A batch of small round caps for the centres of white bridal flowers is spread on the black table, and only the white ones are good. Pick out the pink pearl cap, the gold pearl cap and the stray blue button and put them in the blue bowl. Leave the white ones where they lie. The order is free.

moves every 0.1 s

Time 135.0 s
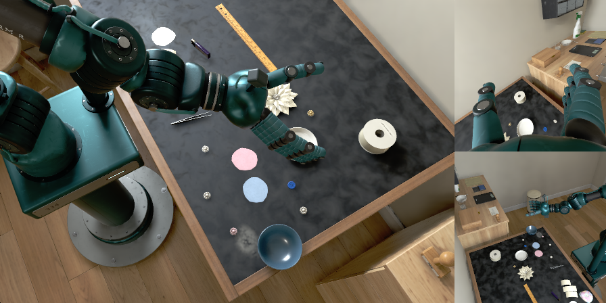C567 R533634321597522491486521403126t500424645i535574647m512574647r488574647l465574647

hold
Ri500503499l500503499
Ri500511495l500511495
Ri500517491l500517491
Ri500519489l500519489
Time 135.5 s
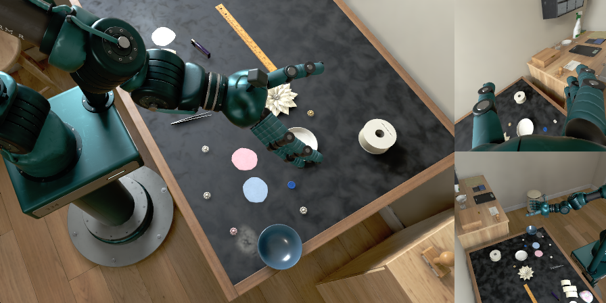C567 R533634321597522491486521403126t500424645i535585641m512574647r488574647l465585641

Ri500514491l500514491
Ri500512491l500512491
Ri500509493l500509493
hold
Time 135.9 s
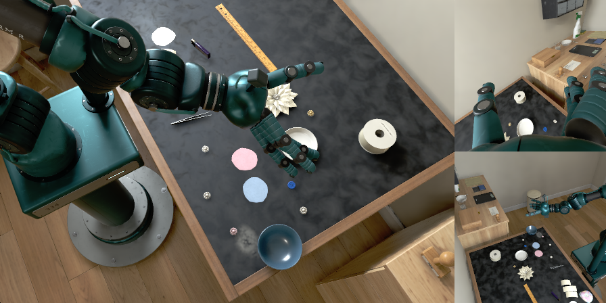C567 R533634321597522491486521403126t500424644i535600631m512574647r488574647l465600631

Ri500504497l500504497
R500501501498499501500t500504500m500496500r500496500
R501502502496498503500t500507500m500493500r500493500
R502505504492497505500t500510500m500490500r500490500
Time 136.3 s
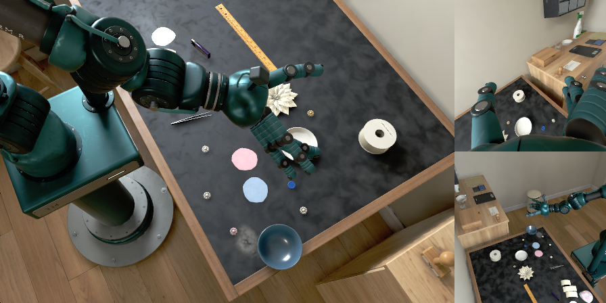C567 R534634321597525491487517402121t500429645i535603629m512568647r488568647l465603629

R503508506488496508500t500511500m500490500r500490500
R504512508486494510500t500510499m500490499r500490499
R505514510485493510500t500508499m500489499r500489499
R507519513485492510500t500506500m500489500r500489500
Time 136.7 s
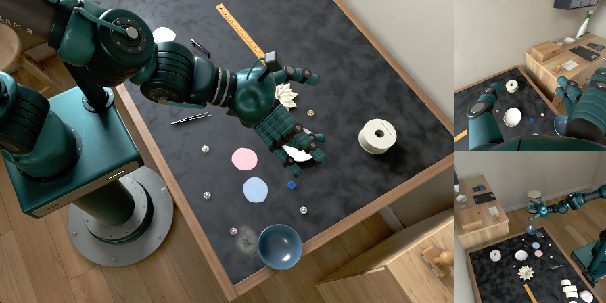C567 R535640325593535493494496400098t500439645i535603629m512555646r488555646l465603629

R508522516485492510500t500506499m500489500r500489500
R509525517486492510500t500507500m500489498r500489498
R509527519486491510500t500508499m500488493r500488493
R510529520486490510500t500509500m500489489r500489489
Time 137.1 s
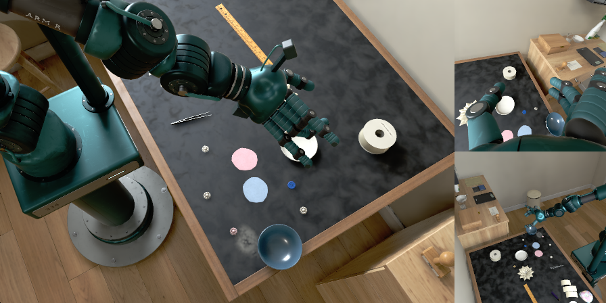C567 R538649331589546496506479402081t500444645i535603629m512543644r488543644l465603629

R510530521486490510500t500510499m500489486r500489486
R510531521487490510500t500511496m500490490r500490490
R510530521487489509500t500511493m500490495r500490495
R511531521487488510500t500511490m500497499r500497499
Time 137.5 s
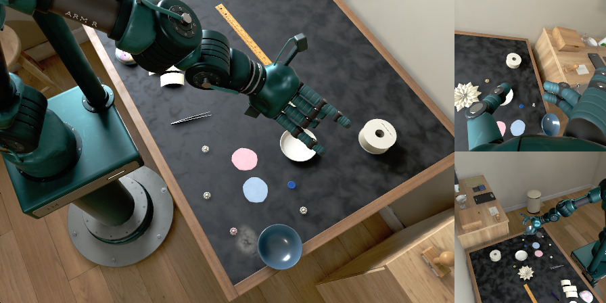C567 R543662340581558499526461412053t500457641i535603629m512528631r488528631l465603629

R511530521487488510500t500510488m500496500r500496500
R511530521488489510500t500509489m500496500r500496500
R511530522488489510500t500509493
R510531521488488511500t500508496
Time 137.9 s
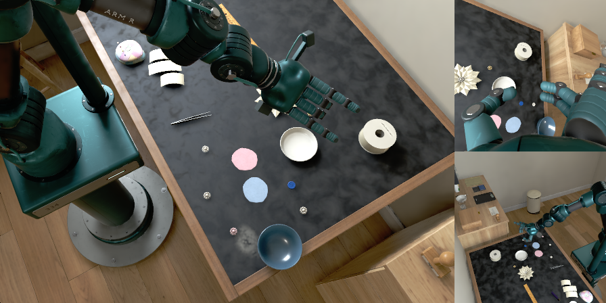C567 R547675349572569500546452425038t500468628i535603629m512524631r488524631l465603629

R511531521488487512500t500498503m500498499r500498499
R511530520489487511500t500505499i500497502m500494497r500494497l500497502
R511531522489487511500t500504500i500499500m500500499r500500499l500499500
R511530521489487511500i500501499m500501501r500501501l500501499
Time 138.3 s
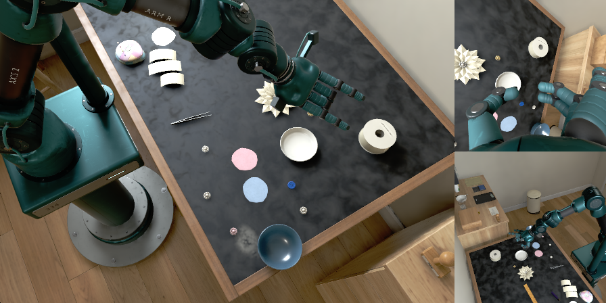C567 R552688357560580500566451443031t500472629i535601630m512521629r488521629l465601630

R511531522490486511500i500502498l500502498
R511531520491486511500
R510532520491485511500m500501500r500501500
R510532519492485512500
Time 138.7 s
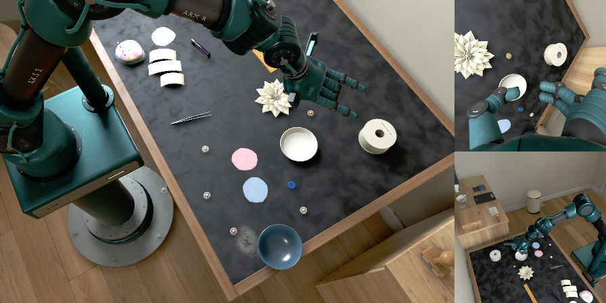C567 R555699364548587500581455461031t500474628i535602629m512523631r488523631l465602629

R510532519493485511500
R510533519493484511500
R509534518494484511500
R508533516494484511500
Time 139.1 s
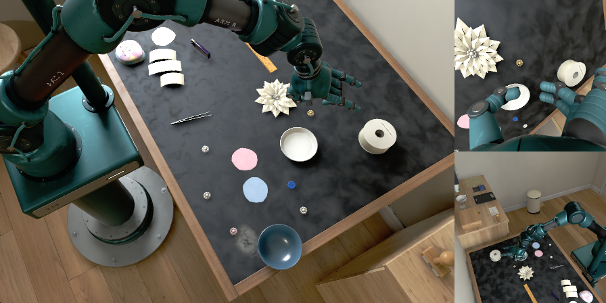C567 R559714373532595501594469487032t500474628i535602629m512524631r488524631l465602629

R508532514495484511500
R507531512496483511500
R506528508497483511500
R504524506497483511500
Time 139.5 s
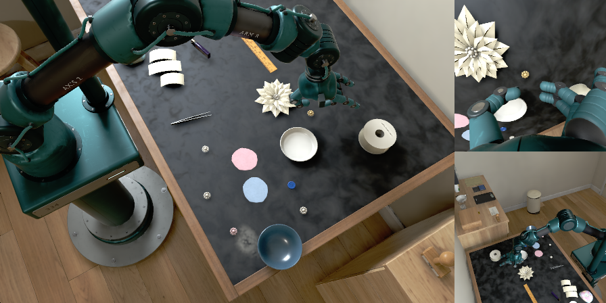C567 R562726377516599501598484511032t500474628i535602629m512524631r488524631l465602629

R503520504498483511500
R502516502498485510500
R502512500499488509500
R501509501500492506500
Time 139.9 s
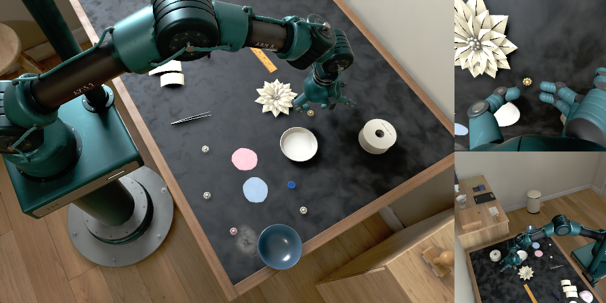C567 R562732378503600501595497530032t500474628i535602629m512524631r488524631l465602629

hold
R500501500500499501500
hold
hold
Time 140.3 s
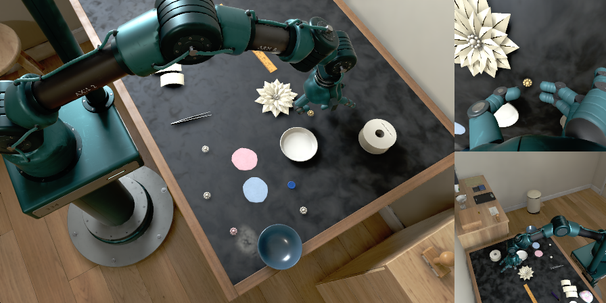C567 R562732378501600501595499532032t500474628i535602629m512524631r488524631l465602629

hold
R499505499500500499500
R497509499
R497513499
R499512499
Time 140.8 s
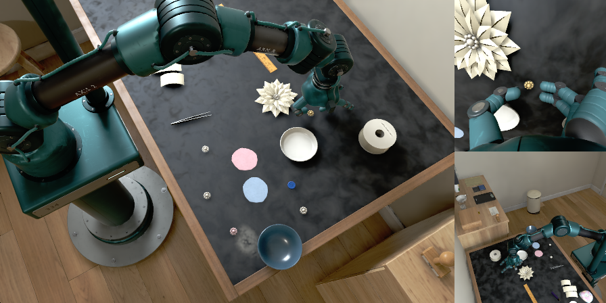C567 R561735377502600501595498532032t500474628i535602629m512524631r488524631l465602629

R499510499
R500505500
R500502500
hold
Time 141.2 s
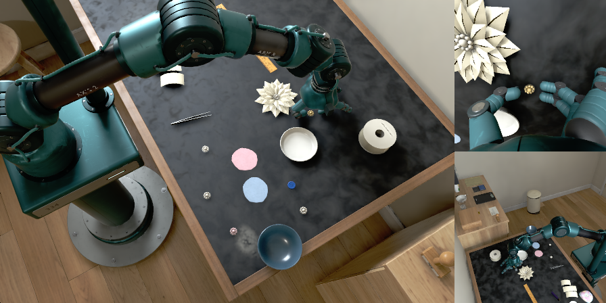C567 R561738377502600501595498532032t500474628i535602629m512524631r488524631l465602629

hold
R500501500
R500503500
R500505500
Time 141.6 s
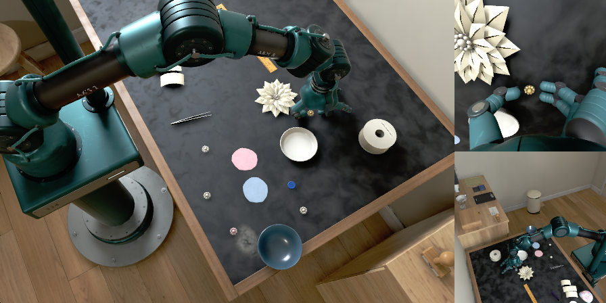C567 R561739377502600501595498532032t500474628i535602629m512524631r488524631l465602629

R500504500
Rt500504500m500496500r500496500
R500502500t500505500m500495500r500495500
Rm500495500r500495500
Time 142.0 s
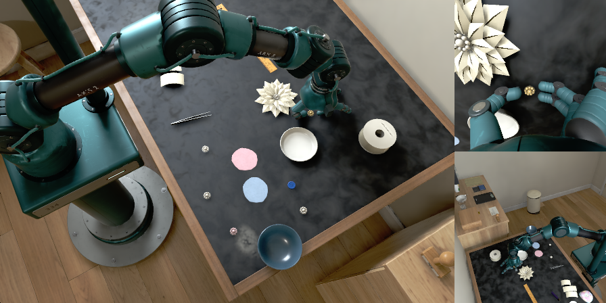C567 R561739377502600501595498532026t500476628i535602629m512520631r488520631l465602629

Rm500495500r500495500
Rm500495500r500495500
Rt500503501m500495500r500495500
Rm500495500r500495500
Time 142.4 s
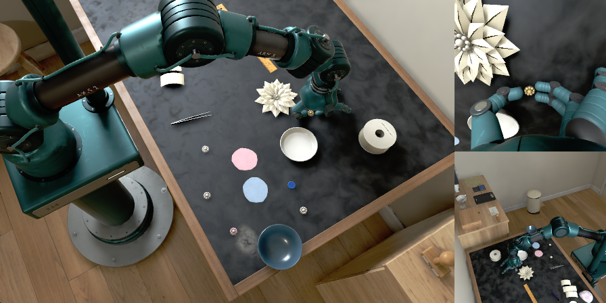C567 R561739377502600501595498532018t500479628i535602629m512515631r488515631l465602629

Rt500504500m500495500r500495500
Rt500504500m500495500r500495500
Rt500504500m500495500r500495500
R500501500t500502500m500495500r500498500
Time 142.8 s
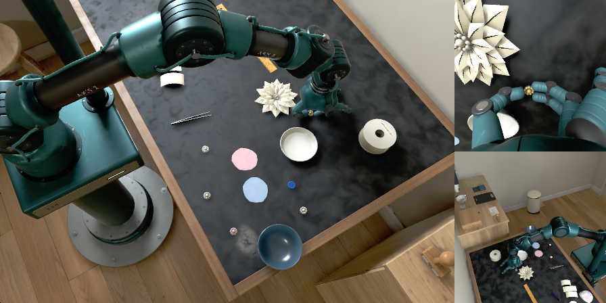C567 R561739377502600501595498532011t500481628i535602629m512509631r488511631l465602629

Rt500499500m500495500r500500499
Rt500501500m500500499r500499499
Rt500503499i500499501m500499499r500497499l500499501
Rt500505498i500496504m500498498r500496498l500496504
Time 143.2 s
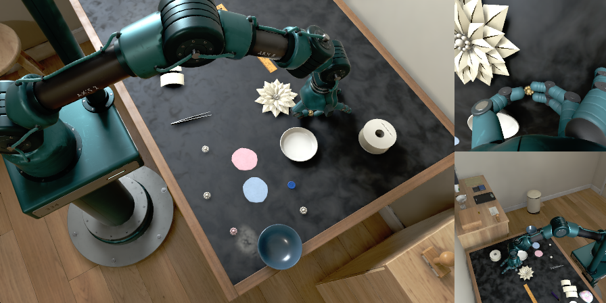C567 R561739377502600501595498532010t500481628i535602629m512508630r488511631l465602629

R500502500i500494505l500494505
Ri500494505r500495498l500494505
Ri500494505l500494505
Ri500494505l500494505
hold
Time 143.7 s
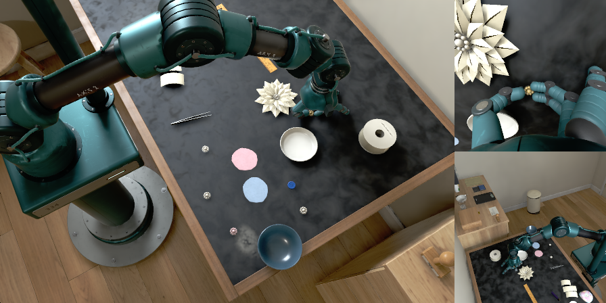C567 R561739377503600501595497532010t500482628i535596635m512508630r488511631l465596635

Ri500493505l500493505
R500500500500500500500
R499498500
R499496500499501502500i500493504l500493504
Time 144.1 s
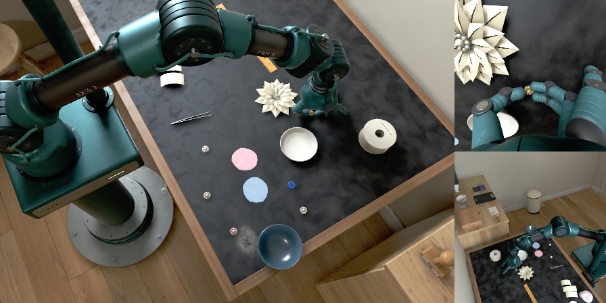C567 R561738377503600501595496532010t500482628i535592638m512508630r488511631l465592638

R499490500499502501500i500493504l500493504
R499483500499505499500i500493504l500493504
R499473499499510496500i500493504l500493504
R499468498498514493500i500493504l500493504
